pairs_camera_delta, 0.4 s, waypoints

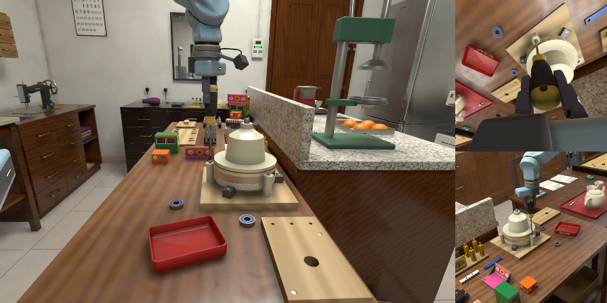R -50 -132 592, -2 94 33, 33 -31 89, 31. Base. Camera 312, 2 -95 -31

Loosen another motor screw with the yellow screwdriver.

position x=+0 y=-7 z=-3 rotation rx=-0.5 ry=-1.6 rz=-0.4 grip=-30 | base forward=+0 left=+0 turn_left=+0.0
